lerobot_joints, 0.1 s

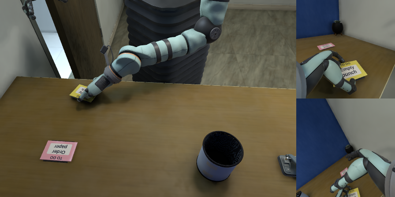R joints 28 10 -15 104 66 -63 74, 508 18 282, -4 96 -29, 100 2 -8, 81, tips 13 -10 103, 18 89 104, 3 90 105. L joints 12 11 -17 84 20 -36 72, 521 121 17, 32 -65 -70, -90 -44 0, 37, tips 13 -5 96, 13 -73 96, 6 -37 53. Torso joints 295. Camera 669 642 545, -42 -51 -75, -76 65 -1
{"right_j1.pos": 27.9, "right_j2.pos": 10.2, "right_j3.pos": -14.9, "right_j4.pos": 104.2, "right_j5.pos": 66.5, "right_j6.pos": -63.1, "right_j7.pos": 73.8, "right_grip.pos": 100, "right_thumb_x.pos": 12.6, "right_thumb_y.pos": -10.3, "right_thumb_z.pos": 103.3, "right_index_x.pos": 17.8, "right_index_y.pos": 89.0, "right_index_z.pos": 104.3, "right_middle_x.pos": 3.4, "right_middle_y.pos": 89.6, "right_middle_z.pos": 105.3, "left_j1.pos": 11.5, "left_j2.pos": 11.2, "left_j3.pos": -17.2, "left_j4.pos": 84.5, "left_j5.pos": 19.6, "left_j6.pos": -36.4, "left_j7.pos": 71.9, "left_grip.pos": 46, "left_thumb_x.pos": 13.2, "left_thumb_y.pos": -5.1, "left_thumb_z.pos": 95.9, "left_index_x.pos": 13.3, "left_index_y.pos": -72.9, "left_index_z.pos": 96.2, "left_middle_x.pos": 5.5, "left_middle_y.pos": -37.0, "left_middle_z.pos": 53.2, "t1.pos": 295.0}

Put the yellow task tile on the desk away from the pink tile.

{"right_j1.pos": 27.9, "right_j2.pos": 10.2, "right_j3.pos": -14.9, "right_j4.pos": 104.3, "right_j5.pos": 66.5, "right_j6.pos": -63.1, "right_j7.pos": 73.8, "right_grip.pos": 100, "right_thumb_x.pos": 12.6, "right_thumb_y.pos": -10.3, "right_thumb_z.pos": 103.3, "right_index_x.pos": 17.8, "right_index_y.pos": 89.0, "right_index_z.pos": 104.3, "right_middle_x.pos": 3.4, "right_middle_y.pos": 89.6, "right_middle_z.pos": 105.3, "left_j1.pos": 12.1, "left_j2.pos": 12.6, "left_j3.pos": -19.3, "left_j4.pos": 82.7, "left_j5.pos": 18.2, "left_j6.pos": -34.1, "left_j7.pos": 74.5, "left_grip.pos": 28, "left_thumb_x.pos": 13.6, "left_thumb_y.pos": -20.9, "left_thumb_z.pos": 93.9, "left_index_x.pos": 14.6, "left_index_y.pos": -57.2, "left_index_z.pos": 93.3, "left_middle_x.pos": 5.5, "left_middle_y.pos": -37.1, "left_middle_z.pos": 53.1, "t1.pos": 294.9}
